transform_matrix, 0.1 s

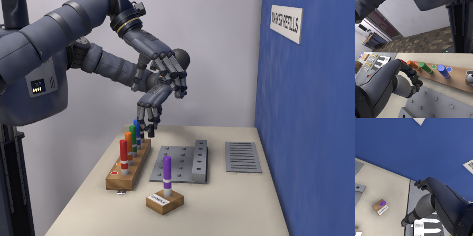R 580 -131 324, 0 0 -100, 100 0 0, 96, tips 15 -12 123, 21 106 124, 4 106 125, -13 107 122, -28 104 102. L 435 105 140, 1 0 -100, 44 90 0, 14, tips 15 -31 124, 23 -60 125, 7 -60 125, -10 -41 58, -21 -41 53. Base. Camera 945 -867 517, -38 87 -31, 92 39 -1
right matrix: 0.000 1.000 -0.001 0.580 1.000 0.000 0.001 -0.131 0.001 -0.001 -1.000 0.324; gripper: 0.096; thumb: 0.015 -0.012 0.123; index: 0.021 0.106 0.124; middle: 0.004 0.106 0.125; ring: -0.013 0.107 0.122; little: -0.028 0.104 0.102
left matrix: -0.899 0.437 0.010 0.435 0.437 0.899 0.001 0.105 -0.009 0.005 -1.000 0.140; gripper: 0.014; thumb: 0.015 -0.031 0.124; index: 0.023 -0.060 0.125; middle: 0.007 -0.060 0.125; ring: -0.010 -0.041 0.058; little: -0.021 -0.041 0.053
base: 0.000 0.000 0.000

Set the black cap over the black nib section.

right matrix: 0.000 1.000 -0.001 0.580 1.000 0.000 0.000 -0.131 0.000 -0.001 -1.000 0.324
left matrix: -0.899 0.438 0.003 0.404 0.438 0.899 0.002 0.138 -0.002 0.003 -1.000 0.169; gripper: 0.000; thumb: 0.016 -0.040 0.122; index: 0.023 -0.056 0.123; middle: 0.006 -0.055 0.123; ring: -0.010 -0.042 0.056; little: -0.021 -0.042 0.051
